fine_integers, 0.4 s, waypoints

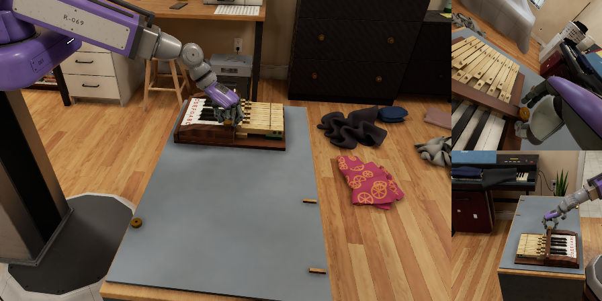R 600 123 100, 1 0 -100, 98 -22 1, 35, tips 15 22 122, 24 72 123, 6 72 123, -8 30 74, -18 31 66. Base. Camera 699 -758 663, -9 79 -61, 99 12 0
60022,12311,9979,24533,19581,76,3481,1478,2245,12181,2353,7204,12297,626,7247,12275,-837,3030,7426,-1798,3136,6644,0,0,0

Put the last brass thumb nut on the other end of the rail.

60087,12190,10305,24532,19582,74,3104,1492,2585,12162,2352,7003,12297,626,7147,12275,-838,3170,7808,-1813,3227,7073,1,0,0
